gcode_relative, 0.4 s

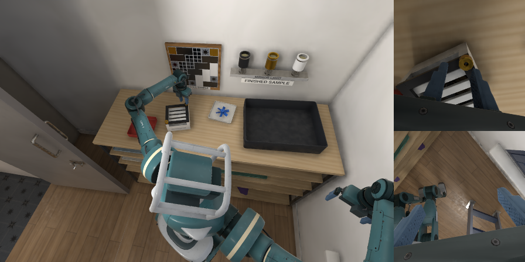R 362 -441 283, 0 0 -100, 0 -100 0, 110. L 464 496 124, 0 0 -100, 13 -99 0, 35. Base. Camera -67 -175 1055, 37 41 -84, 66 -75 -7

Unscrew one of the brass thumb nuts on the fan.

T2 G91 G1 X6.3 Y-5.5 Z-17.9
